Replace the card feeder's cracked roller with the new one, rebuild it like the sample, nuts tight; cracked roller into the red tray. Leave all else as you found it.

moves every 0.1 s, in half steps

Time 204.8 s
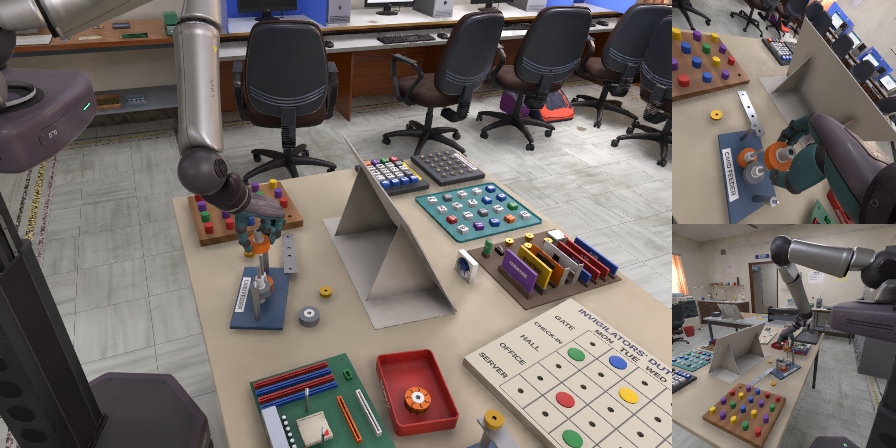C534 R466644446500600500569500573035t515519624i524570625m506569625r490543556l478542551e439526478

R495544530e499536515
R497540507
R498528499
hold
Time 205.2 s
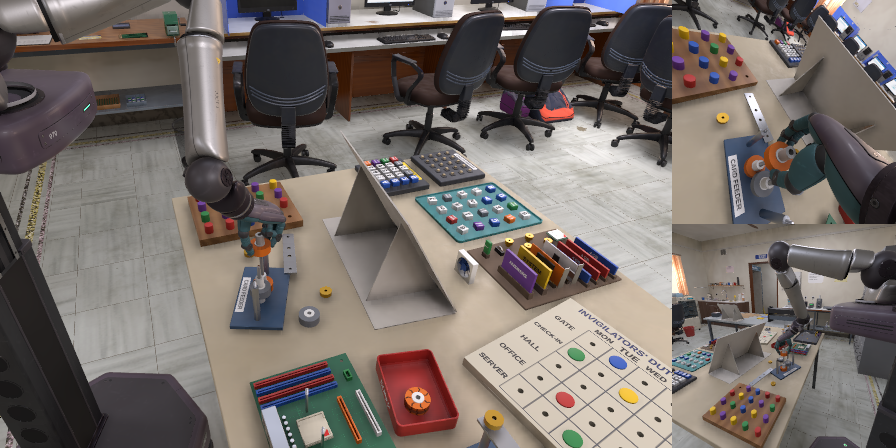C534 R465651450499600501567500574035t515519624i524570625m506569625r490543556l478542551e439531479

R497504497501500498500
hold
hold
hold
hold
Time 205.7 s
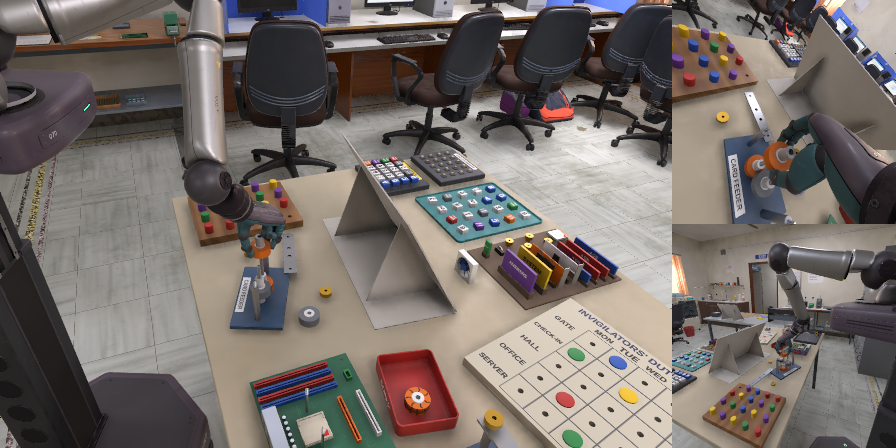C534 R465652450500600501567499574035t515519624i524570625m506569625r490543556l478542551e439532479

hold
R499500497
R501504498
R501508498
R499510497
R499510497
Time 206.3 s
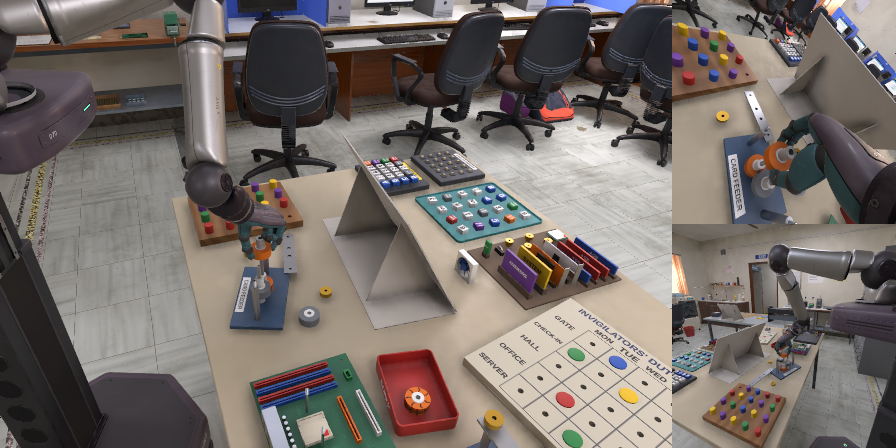C534 R466653450500600501567499574035t515519624i524570625m506569625r490543556l478542551e440533479

R499510497
hold
R498504499
hold
